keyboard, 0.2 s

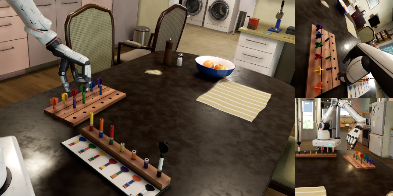R -238 540 1099, 11 96 -24, 93 -2 36, 26, tips 22 33 176, 22 100 178, 9 62 105, -14 57 94, -31 55 85. Camera 659, 5 45 89, 99 -11 0

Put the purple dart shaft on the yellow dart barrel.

> a10 f12 w12
